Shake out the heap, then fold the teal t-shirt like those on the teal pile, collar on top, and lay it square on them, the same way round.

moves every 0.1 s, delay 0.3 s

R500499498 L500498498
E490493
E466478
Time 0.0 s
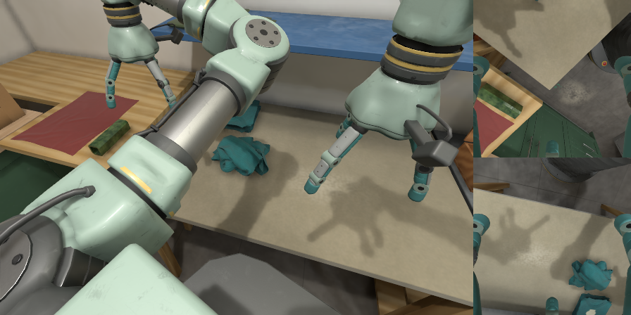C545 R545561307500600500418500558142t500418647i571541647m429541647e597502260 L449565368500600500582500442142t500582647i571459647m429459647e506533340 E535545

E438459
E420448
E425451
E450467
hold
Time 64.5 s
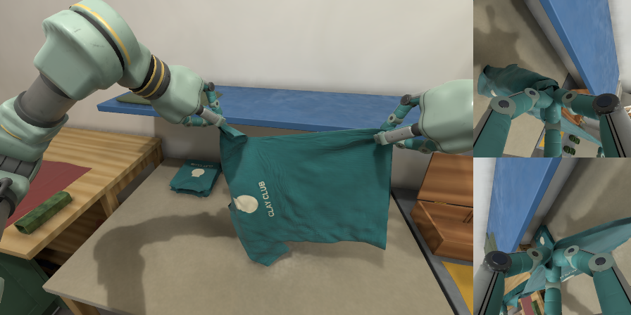C531 R566541338485560578484577438000t500490644i505504641m494505642e613489234 L490541358551561561517424562000t500510644i505495642m495498641e404547324 E514532

R496474492e506505497 L498474492
R493450486e511509495 L496450485
R492430482e514512496 L495429481
R495440483e512513505 L496439483
R500497499e515520518 L500496499
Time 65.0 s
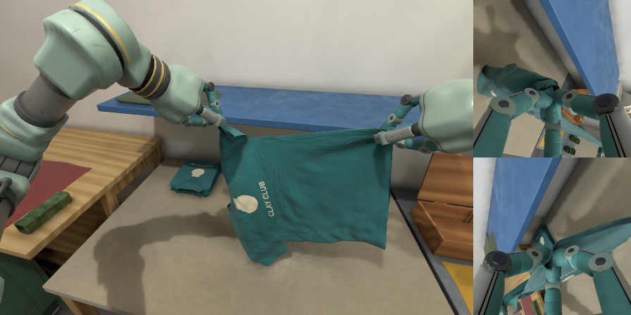C531 R565534336485560578484577438000t500490644i505504641m494505642e614490232 L489534356551561561517424562000t500510644i505495642m495499641e405541323 E514532

R505561516 L505561516
R505579521 L505579521e488558507
hold
R498492497e503504502 L498492497
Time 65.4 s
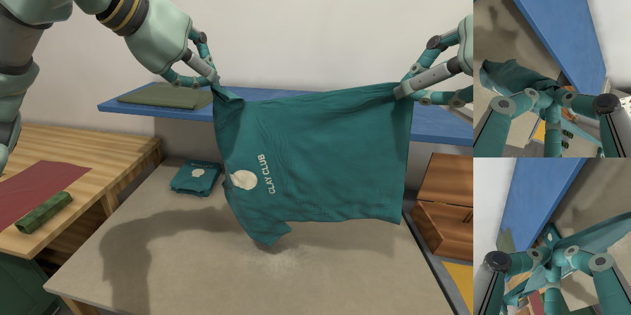C531 R565524335485560578484577438000t500490644i505504641m494505642e620496238 L489523354551561561517423562000t500510644i505495642m495499641e406537325 E514532

R495454481e497492490 L495455481
R495432476e492485487 L495432476
R496432480e491487492 L496432480
R500484498e501504508 L500484498
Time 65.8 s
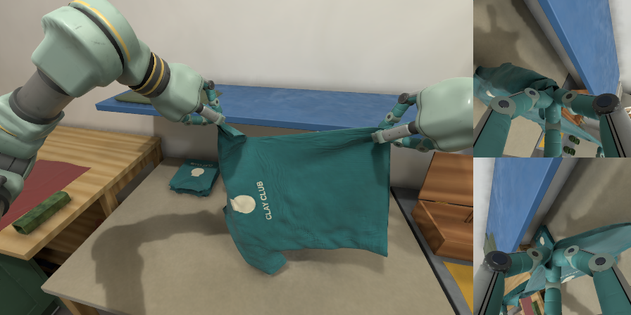C532 R565538337485561578484576437000t500490644i505504641m494505642e622500237 L490538357551561560517424562000t500510644i505495642m495499641e403540321 E514532

R505552517e513525524 L504552517
R505582523 L506582523
R503557516t500519488 L504557516
R498503498 L499502498
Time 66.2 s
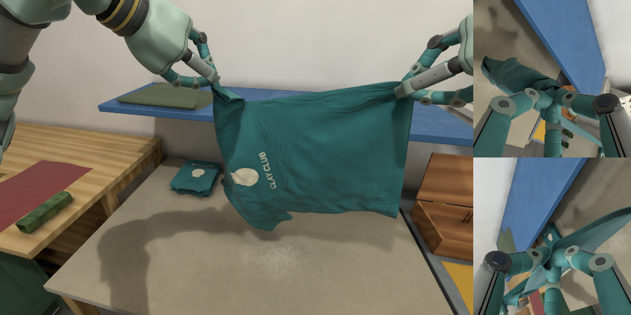C531 R564522334485560579484577438000t500490644i505504641m494505642e622500241 L489522354551561561517423562000t500510644i505495642m495499641e405534324 E514532

R496460483 L495459483
R495435476 L494435476
R495428479 L495428479
R499472494e492490497 L499472494
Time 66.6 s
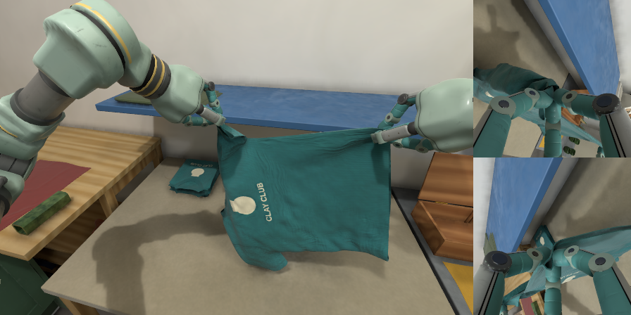C532 R565539337484561578484576437000t500490644i505504641m494505642e624503239 L490539357551561560517424562000t500510644i505495642m495499641e403541321 E514532

R503540514e505513515 L504539514
R506581523 L506581523
R504564518 L504564518
L501525506500500499500
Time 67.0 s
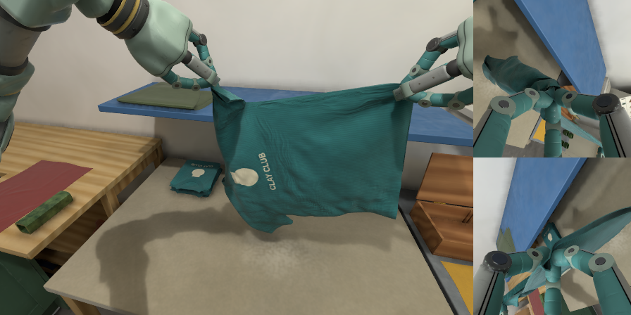C531 R564521334485560579484577438000t500490644i505504641m494505642e622499240 L489521353551560561517423562000t500510644i505495642m495499641e405533323 E514532

R499500495 L499500495
hold
hold
hold
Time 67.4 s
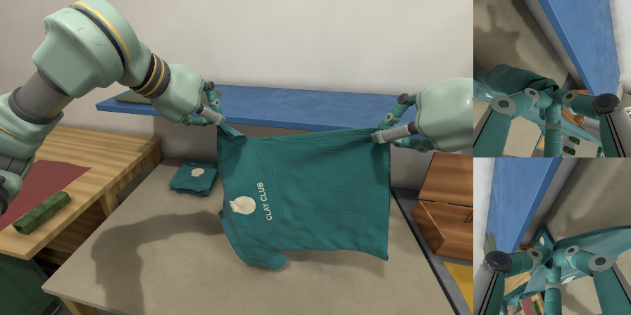C532 R565541338484561578484576437000t500490644i505504641m494505642e625505241 L490541358551561560517424562000t500510644i505495642m495499641e402545321 E514532

hold
hold
hold
hold
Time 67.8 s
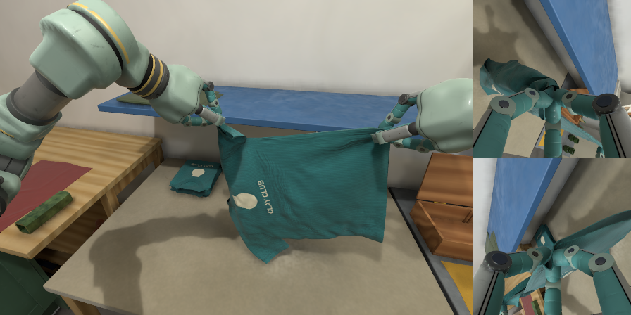C531 R566541339485560578484577438000t500490644i505504641m494505642e625505243 L490540358551561561517424562000t500510644i505495642m495499641e403545324 E514532

hold
hold
hold
hold
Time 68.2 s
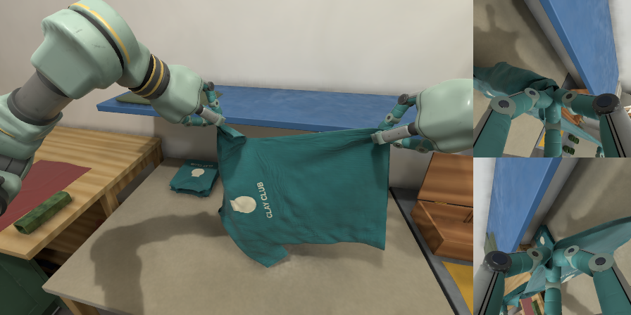C531 R565541338485560578484577438000t500490644i505504641m494505642e625505243 L490540358552561560517424562000t500510644i505495642m495499641e402545323 E514532

hold
hold
hold
hold
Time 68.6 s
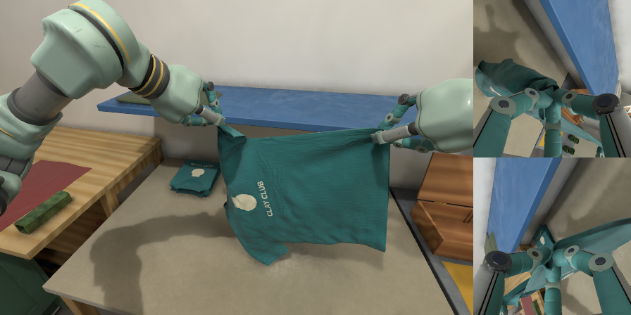C531 R566541339485560578484577438000t500490644i505504641m494505642e625505243 L490540358551561561517424562000t500510644i505495642m495499641e402545323 E514532

hold
hold
hold
hold
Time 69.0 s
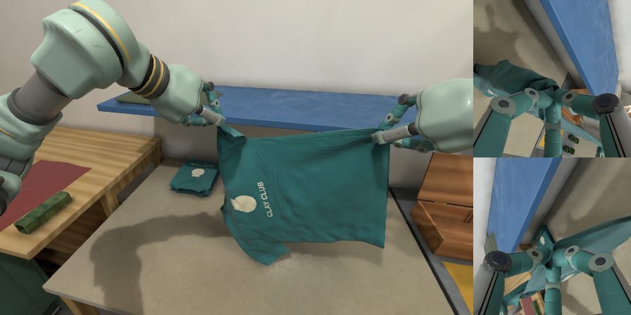C531 R565541338485560578484577438000t500490644i505504641m494505642e625505243 L490540358552561560517424562000t500510644i505495642m495499641e402545323 E514532

hold
hold
hold
hold
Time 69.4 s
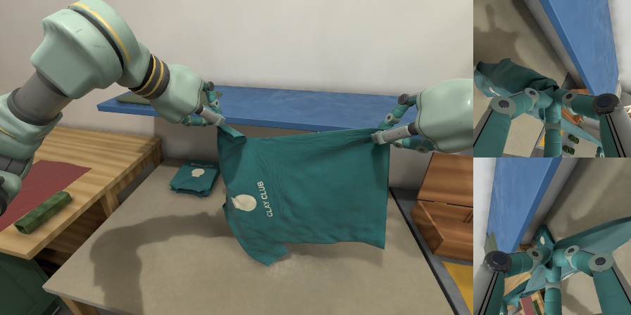C531 R565541338485560578484577438000t500490644i505504641m494505642e625505243 L490540358551561560517424562000t500510644i505495642m495499641e402545323 E514532

hold
hold
R493489471 L493489472
R485480443500501499500 L486480445501499500500
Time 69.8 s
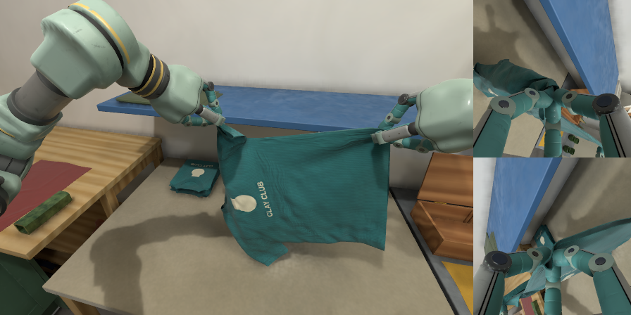C531 R565541338485560578484577438000t500490644i505504641m494505642e625505243 L490540358551561561517424562000t500510644i505495642m495499641e402545323 E514532

R479475418e504490458 L480475420
R478479416e507499467 L479480417
R484488435e509508482 L484488436
Re507509498
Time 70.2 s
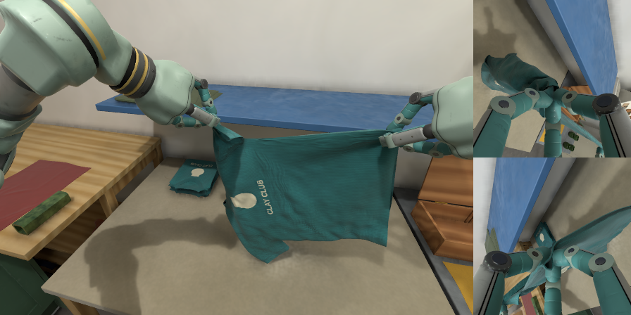C531 R560535319486560579484577438000t500490644i505504641m494505642e625502233 L485535339551560562516423561000t500510644i505495642m495499641e397536317 E514532

R506501526 L507500525
R519503577 L520502575e526534532
R528507613 L529506612
R533510624e490525571 L531510625
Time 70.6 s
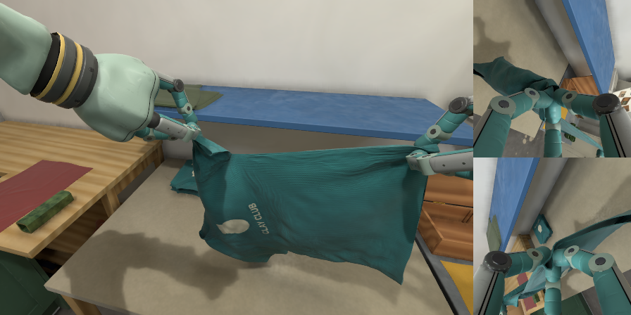C531 R558533310486560579484577438000t500490644i505504641m494505642e628505232 L483532330551560562516422561000t500510644i505495642m495499641e394529315 E514532

R530505611 L527506612
R521486572 L518488573
R510477533502500500500 L508478533501499499500
R502488504500500501500 L501488504500499500500
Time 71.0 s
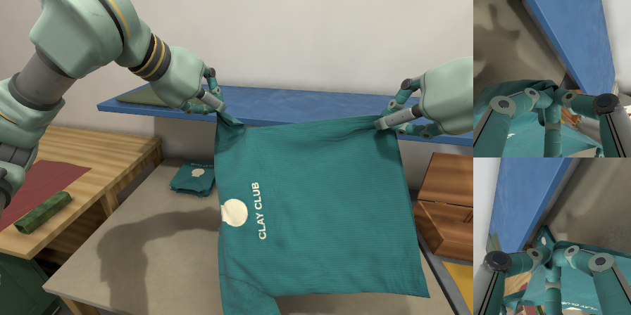C532 R569536353486562577484575436000t500490644i505504641m494505642e624512253 L494536373551562560517425563000t500510644i505495642m495499641e410544326 E514532

R498529493496500501500 L498528493496500501500
R498590491491500502500 L497589492491500502500
R496638484486500503500 L495637485486500503500e473583490
R490658462483500505500 L490658463483500504500e464590478
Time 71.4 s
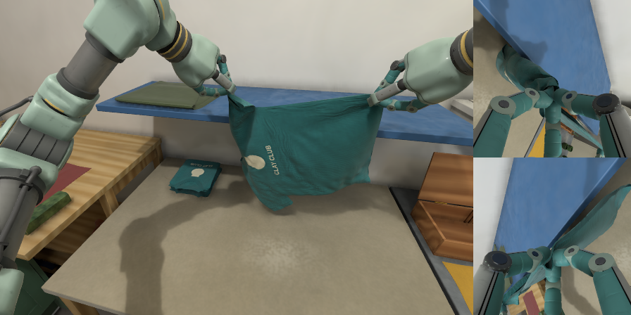C531 R571538358485563576483574435000t500490644i505504641m494505642e623513260 L495538378550563559517426565000t500510644i505495642m495499641e415544330 E514532

R483647438483500505500 L484647438482500505500e460579468
R480620422484500505500 L480621422483500504500
R480592423486500504500 L481593423486500504500
R484564437488500503500 L485564437488500503500
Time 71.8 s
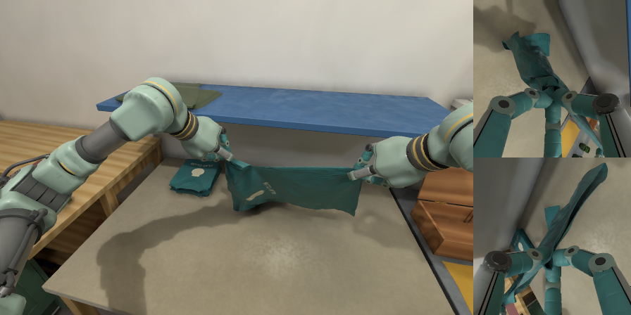C532 R567592342481576562479558422000t500490644i504504641m494505642e630534260 L491591362547576545520442579000t500510644i505495642m495499641e403573321 E514532

R488543455491500502500 L489543455490501503500
R493527473492500502500 L493527472492500502500
R496516484494500501500 L496517484494500502500
R498507492 L498507491
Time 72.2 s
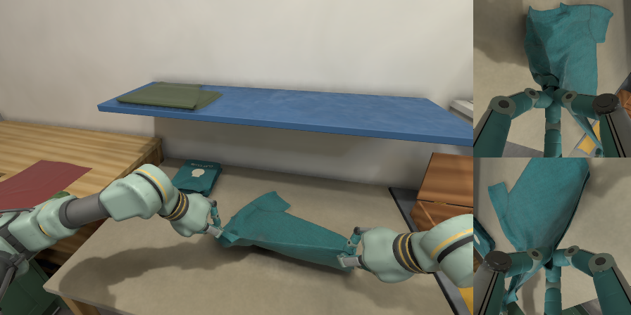C531 R562614324479583552477548415000t500490644i504504641m494505642e634548261 L486613344544583535522452585000t500510644i505495642m495499641e394585313 E514532

L499501496498501501500
hold
hold
hold
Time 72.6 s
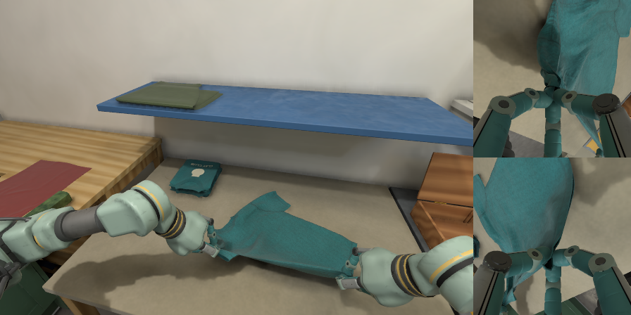C531 R561618319478585548477543413000t500490644i504504641m494505642e634550260 L485618339543585530523458588000t500510644i505495642m495499641e393586311 E514532

hold
L500499499
L500499499
hold
R500499500
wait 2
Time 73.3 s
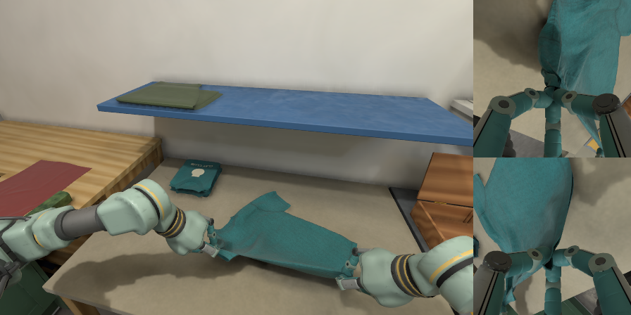C531 R561618319478585548477543413000t500490644i504504641m494505642e634550260 L485618339543585529523458588000t500510644i505495642m495499641e393586311 E514532

hold
E499501
E491513
E475537
E459561
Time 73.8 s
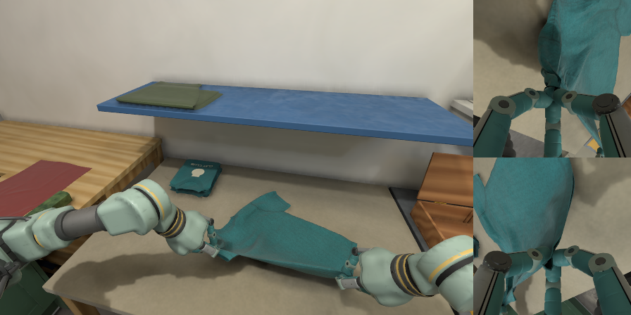C531 R561618319478585548477543413000t500490644i504504641m494505642e634550260 L485618339543585529523458588000t500510644i505495642m495499641e393586311 E514532

E453570
E463555
hold
hold
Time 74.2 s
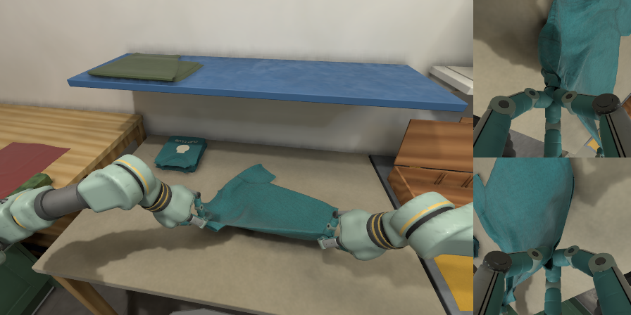C544 R546614330471585544490543410000t500490644i504504641m494505642e628545282 L468613338538585536510458590000t500510644i505495642m495499641e381581297 E506544

hold
hold
hold
hold
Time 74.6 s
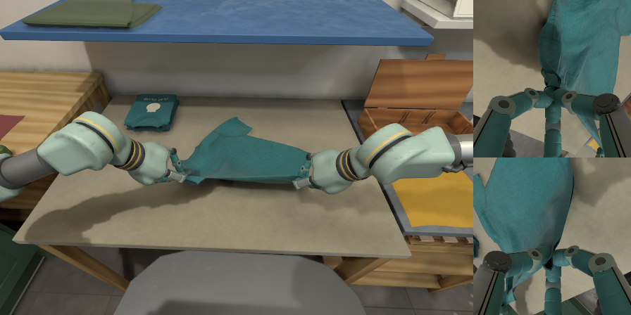C548 R541612333469585542495543410000t500490644i504504641m494505642e625544290 L463612337536585538505458591000t500510644i505495642m495499641e378579291 E503549

R500499498499500500500
R500500497 L500500498
R500501496498500500500 L500501496499500500500
R499502495 L500502493498500500500
R499504494497501500500 L500503491497501501500
R499505493497501500500 L499504490496501501500
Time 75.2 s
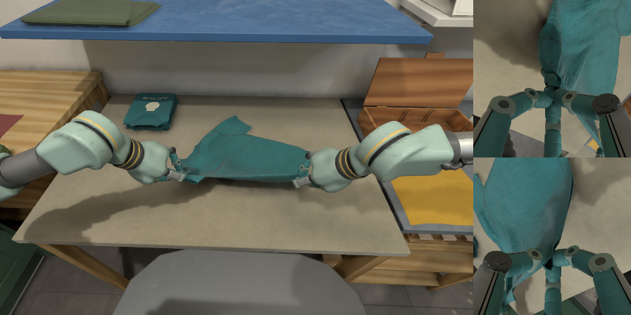C549 R541613332469586541495541409000t500490644i504504641m494505642e625544290 L463612336536586537505459591000t500510644i505495642m495499641e378580291 E503549

R500507491496502500500 L499505488495501501500
R500507490495502500500 L499506486494501501500
R499508488494502500500 L500507484494502501500
R499508488494502500500 L500507484493502502500
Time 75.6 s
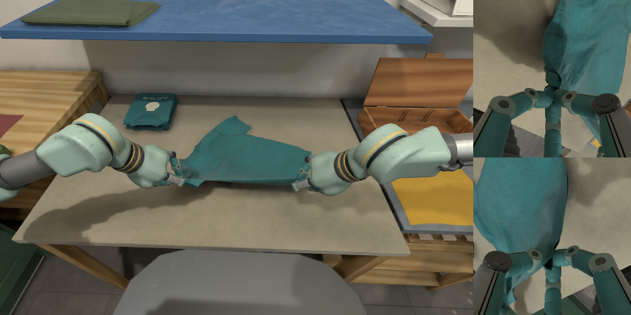C549 R541614331469587538494538408000t500490644i504504641m494505642e624544291 L463614334536587533506463593000t500510644i505495642m495499641e378579291 E503549

R499509488495502500500 L500507484493502502500
R499509488495502500500 L500506484493502502500
R499509488494502500500 L500507483493502501500
R499508488494502500500 L499506484494502501500
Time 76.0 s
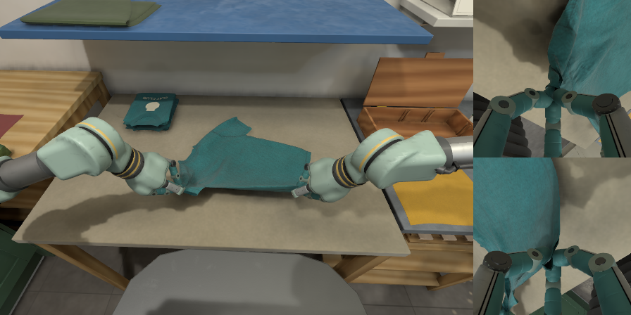C548 R540618326470590532491531405000t500490644i504504641m494505642e624545292 L463617327534591524509471595000t500510644i505495642m495499641e377579291 E503549

R499508488494502500500 L499506483494502501500
R499508488495502500500 L500505483494502501500
R499508488494502500500 L500505483493501502500
R500508488494501500500 L500505484493501502500
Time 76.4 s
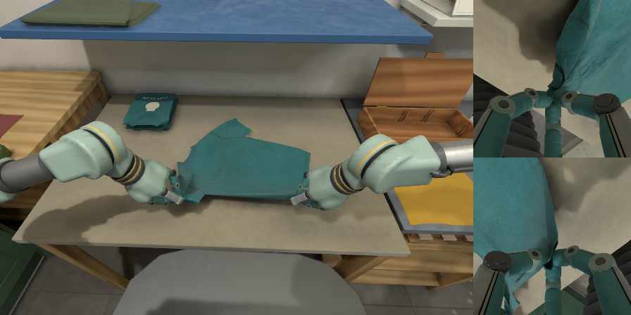C548 R540622322471592526489524404000t500490644i504504641m494505642e623546293 L462620322534593516512479597000t500510644i505495642m495499641e377579290 E503549

R500508488494502500500 L500505484493502502500
R500508487495502500500 L500505483494502502500
R499507487496502499500 L500504483494502502500
R499507487496501499500 L500504483494501502500
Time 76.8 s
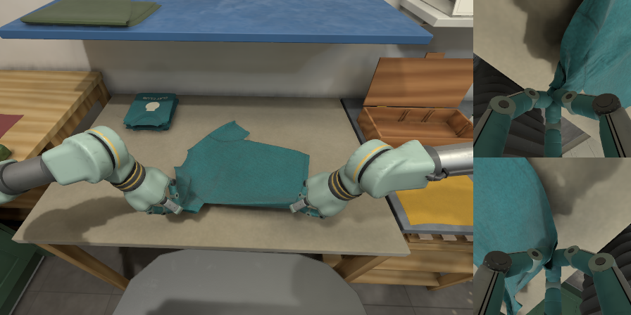C549 R540625318471594520487517402000t500490644i504504641m494505642e622547293 L462623316532595507514488598000t500510644i505495642m495499641e377579291 E503549

R499507487496501499500 L500504483494501502500
R499508487495502500500 L500504483494502502500
R499508487496502500500 L501504482494502502500
R499507487496502500500 L501504482494502502500
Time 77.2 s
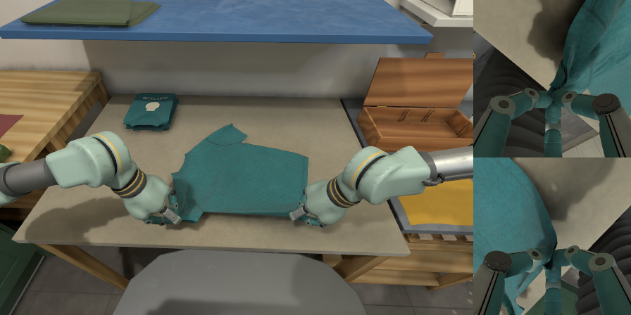C548 R540628314472595517485513402000t500490644i504504641m494505642e622549294 L462624311530595501515494599000t500510644i505495642m495499641e378578291 E503549

R499507487496502499500 L501504482494501502500
R499506487495502499500 L500503482495501503500e503506502
R499507487495502499500 L500503483495502503500e504505503
R499506487496501500500 L500503483495502502500
